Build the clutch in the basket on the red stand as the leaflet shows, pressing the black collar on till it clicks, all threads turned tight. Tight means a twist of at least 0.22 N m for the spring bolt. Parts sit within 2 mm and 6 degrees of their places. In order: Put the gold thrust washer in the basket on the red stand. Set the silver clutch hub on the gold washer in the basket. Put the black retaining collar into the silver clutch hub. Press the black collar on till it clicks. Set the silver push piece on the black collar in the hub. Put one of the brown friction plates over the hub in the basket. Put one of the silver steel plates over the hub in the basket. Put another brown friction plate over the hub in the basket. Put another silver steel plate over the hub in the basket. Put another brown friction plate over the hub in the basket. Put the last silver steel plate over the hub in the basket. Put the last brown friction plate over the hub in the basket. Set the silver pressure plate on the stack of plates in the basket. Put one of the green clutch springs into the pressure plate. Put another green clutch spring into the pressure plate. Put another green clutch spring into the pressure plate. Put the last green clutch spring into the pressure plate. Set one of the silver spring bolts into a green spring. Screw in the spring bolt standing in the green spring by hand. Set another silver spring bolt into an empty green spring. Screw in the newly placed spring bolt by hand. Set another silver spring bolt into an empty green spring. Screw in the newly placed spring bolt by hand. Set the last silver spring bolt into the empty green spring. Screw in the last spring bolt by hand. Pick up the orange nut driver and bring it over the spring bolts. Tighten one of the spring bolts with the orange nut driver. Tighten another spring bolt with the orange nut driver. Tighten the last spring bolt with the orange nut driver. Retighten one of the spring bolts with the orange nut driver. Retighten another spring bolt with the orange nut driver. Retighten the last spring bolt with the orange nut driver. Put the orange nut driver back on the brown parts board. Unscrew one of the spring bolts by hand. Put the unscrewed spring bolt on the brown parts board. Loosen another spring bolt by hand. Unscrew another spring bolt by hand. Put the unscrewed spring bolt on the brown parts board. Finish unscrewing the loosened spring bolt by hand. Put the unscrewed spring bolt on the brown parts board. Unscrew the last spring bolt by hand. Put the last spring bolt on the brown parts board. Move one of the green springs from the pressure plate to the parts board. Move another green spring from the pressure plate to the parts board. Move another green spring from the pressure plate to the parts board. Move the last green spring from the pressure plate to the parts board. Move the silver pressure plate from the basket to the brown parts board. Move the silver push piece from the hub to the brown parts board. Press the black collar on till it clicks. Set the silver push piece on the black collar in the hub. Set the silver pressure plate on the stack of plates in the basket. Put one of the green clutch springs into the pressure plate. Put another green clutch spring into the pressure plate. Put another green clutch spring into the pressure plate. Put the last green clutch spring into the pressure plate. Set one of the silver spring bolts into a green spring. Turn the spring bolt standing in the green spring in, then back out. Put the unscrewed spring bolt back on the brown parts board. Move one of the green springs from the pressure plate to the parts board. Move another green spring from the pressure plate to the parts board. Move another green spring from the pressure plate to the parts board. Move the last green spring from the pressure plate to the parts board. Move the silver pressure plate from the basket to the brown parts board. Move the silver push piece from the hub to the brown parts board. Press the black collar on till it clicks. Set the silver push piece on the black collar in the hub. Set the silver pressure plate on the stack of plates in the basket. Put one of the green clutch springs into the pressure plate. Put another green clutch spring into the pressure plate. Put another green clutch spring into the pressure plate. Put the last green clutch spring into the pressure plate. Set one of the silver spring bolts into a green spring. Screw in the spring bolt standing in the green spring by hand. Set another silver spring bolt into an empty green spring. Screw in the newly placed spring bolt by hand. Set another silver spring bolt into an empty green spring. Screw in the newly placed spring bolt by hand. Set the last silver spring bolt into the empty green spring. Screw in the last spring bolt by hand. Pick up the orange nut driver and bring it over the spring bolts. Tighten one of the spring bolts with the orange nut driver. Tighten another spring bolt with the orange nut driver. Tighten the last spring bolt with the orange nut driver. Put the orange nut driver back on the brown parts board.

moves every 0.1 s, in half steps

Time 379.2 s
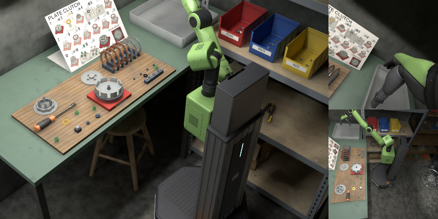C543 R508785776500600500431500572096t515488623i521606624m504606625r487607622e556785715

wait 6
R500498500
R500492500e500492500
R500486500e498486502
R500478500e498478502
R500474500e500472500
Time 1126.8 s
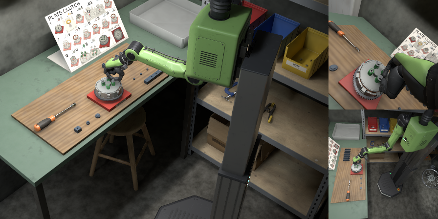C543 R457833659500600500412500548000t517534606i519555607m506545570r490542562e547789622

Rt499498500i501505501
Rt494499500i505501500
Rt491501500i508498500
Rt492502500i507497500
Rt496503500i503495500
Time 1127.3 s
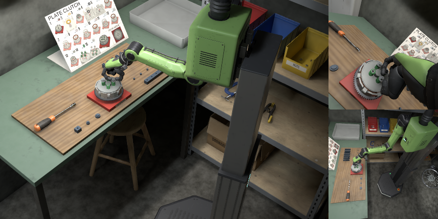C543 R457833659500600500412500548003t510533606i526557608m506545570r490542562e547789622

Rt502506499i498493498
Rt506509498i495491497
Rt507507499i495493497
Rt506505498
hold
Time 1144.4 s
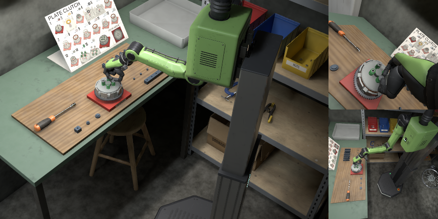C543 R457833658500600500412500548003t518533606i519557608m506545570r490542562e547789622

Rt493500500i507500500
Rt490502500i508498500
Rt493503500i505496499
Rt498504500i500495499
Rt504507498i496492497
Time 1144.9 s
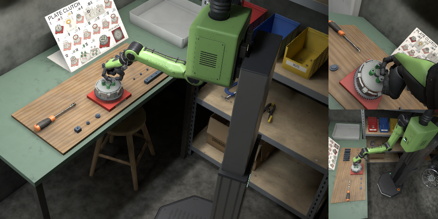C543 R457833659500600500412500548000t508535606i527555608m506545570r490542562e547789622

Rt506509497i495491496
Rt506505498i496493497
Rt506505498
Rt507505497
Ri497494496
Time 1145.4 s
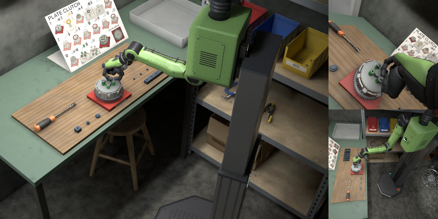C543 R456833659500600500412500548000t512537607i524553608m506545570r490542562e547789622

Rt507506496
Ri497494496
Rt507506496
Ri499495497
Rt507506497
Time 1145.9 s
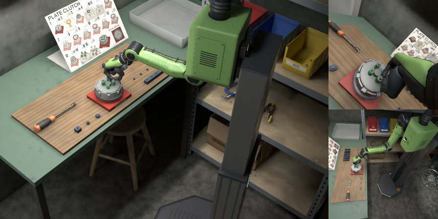C543 R457833659499600500412499548000t514537606i519552608m506545570r490542562e547789622

Rt505498500i499503501
Rt505496500i499507501
hold
Rt500498500i502505501
Rt494500500i505501500
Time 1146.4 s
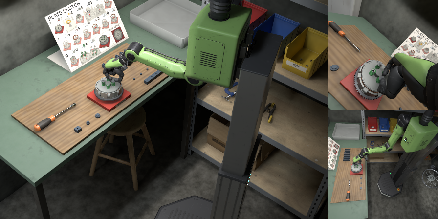C543 R456833658500600500412500548004t517532606i520559609m506545570r490542562e547789622

Rt491501500i508498500
Rt491502500i507497500
Rt496503500i503495500
Rt502506499i498493498
Rt506509497i495491496
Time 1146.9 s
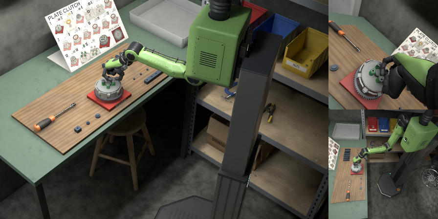C543 R456833659500600500412500548000t510537606i526553608m506545570r490542562e547789622

Rt507507498i495493496
Rt506505498
hold
Rt506505497
Rt506505496
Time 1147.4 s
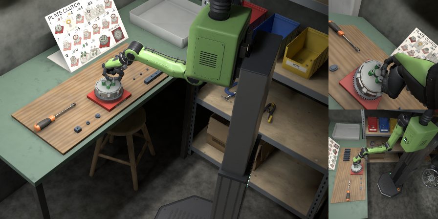C543 R456833659500600500412500548000t512537607i524553608m506545570r490542562e547789622

Rt507506496i497494496
Rt507506496
Ri497494497
Rt506506497
Rt505498500i499502501
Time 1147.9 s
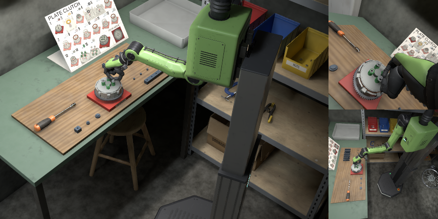C543 R457833659499600500412499548000t514536606i519552608m506545570r490542562e547789622

Rt505497500i499505501
Rt505496500i499507501
Rt501498500i500506501
Rt496499500i504503500
Rt492501500i508500500
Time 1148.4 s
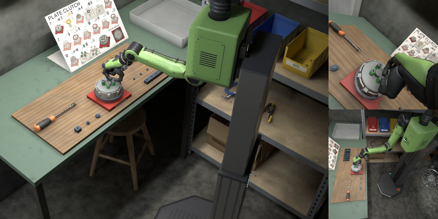C543 R456833658500600500412500548005t516532606i521559608m506545570r490542562e547789622

Rt491502500i508497500
Rt494503500i504496500
Rt499505499i499494499
Rt505508498i496492497
Rt506509497i495491496
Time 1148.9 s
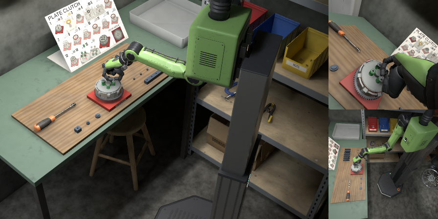C543 R456833659500600500412500548000t510538606i525553608m506545570r490542562e547789622

Rt506505498i496494497
hold
Rt507505497
hold
Rt506505496i497494496
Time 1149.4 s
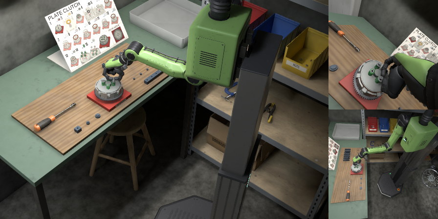C543 R457833659500600500412500548000t512537607i523553608m506545570r490542562e547789622

Rt507506496
hold
Rt507506497i500495497
hold
Rt505497500i499504501
Rt505496500i498507501
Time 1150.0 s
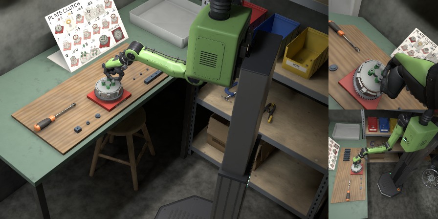C543 R457833659500600500412499548000t515535606i519554608m506545570r490542562e547789622

Rt504496500i499507501
Rt499498500i502504501
Rt493500500i506500500
Rt491501500i509497500
Rt492503500i506496500
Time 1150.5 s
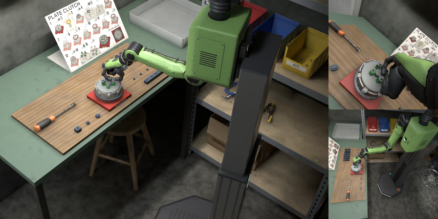C543 R456833659500600500412500548003t510533606i526557608m506545570r490542562e547789622

Rt498504500i502495499
Rt503507499i497493498
Rt506509497i494491496
Rt506506498
Rt506505498
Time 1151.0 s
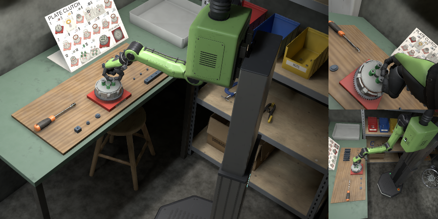C543 R456833659500600500412500548000t511537607i523553609m506545570r490542562e547789622

Ri498494496
Rt506506497
Rt506506496i498494496
Rt507506496i497494496
Rt507506496
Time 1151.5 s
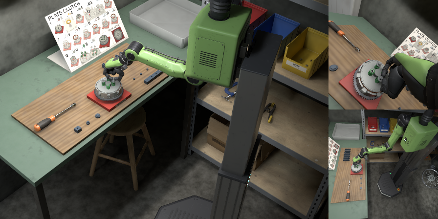C543 R457833659500600500412500548000t514537606i520553608m506545570r490542562e547789622

Rt507506496
Ri500495497
Rt504498500i499503501
Rt505497500i499506501
Rt505496500i499507501
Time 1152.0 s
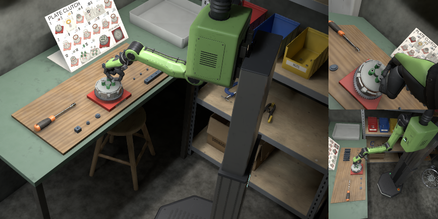C543 R457833659500600500412500548001t517534606i519556608m506545570r490542562e547789622

Rt501498499i501505500
Rt495499499i505502500
Rt491501500i508499500
Rt491502501i507497501
Rt495503500i503495500
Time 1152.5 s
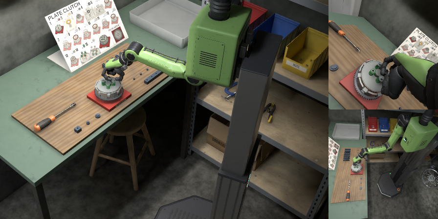C543 R457833659500600500412500548002t509534607i527557609m506545570r490542562e547789622

R500500500t501506499i499493499
Rt505508498i495491497
Rt506508497i495492496
Rt506505499i496494497
hold
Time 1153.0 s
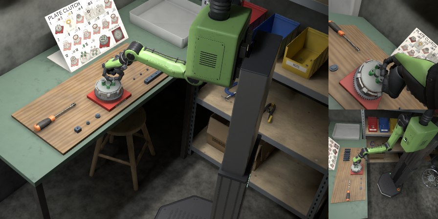C543 R456833659500600500412500548000t511537607i524553609m506545570r490542562e547789622

Rt507505497
Ri497494496
Rt507505496
Ri497494495
Rt507506497i498494496
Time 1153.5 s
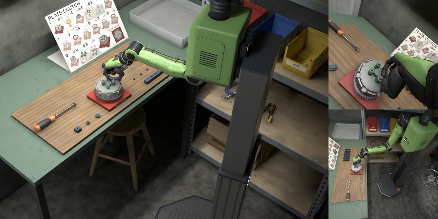C543 R457833659500600500412500548000t514537606i521553608m506545570r490542562e547789622

hold
Ri499495497
Rt505497500i498504500
Rt505496500i498507501
Rt504496500i500507501
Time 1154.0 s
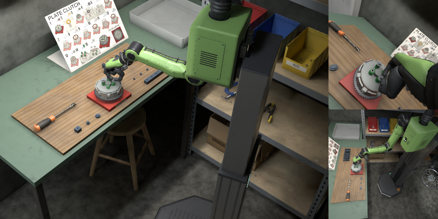C543 R457833659500600500412500548002t518533606i519557608m506545570r490542562e547789622

Rt498498500i503504501
Rt493500500i507500500
Rt490502500i508497500
Rt493503500i505496500
Rt498504499i500495499
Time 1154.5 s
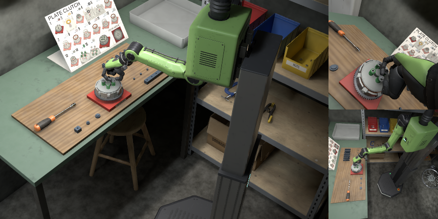C543 R457833659500600500412500548001t508534606i527555608m506545570r490542562e547789622

Rt504507498i496493497
Rt507509497i495491496
Rt506505499
Ri496494497
Rt506505498
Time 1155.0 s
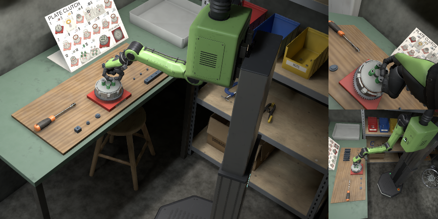C543 R456833659500600500412500548000t511537607i524553608m506545570r490542562e547789622

Rt507505497
hold
Rt507505496i498494496
hold
Rt507506496
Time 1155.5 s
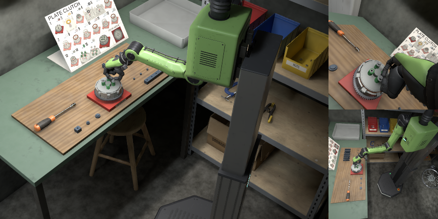C543 R457833659500600500412500548000t514537606i521553608m506545570r490542562e547789622

Ri499495497
Rt505497500i498503500
Rt505496500i498506501
Rt505496500i499507501
Rt500498500i502505501
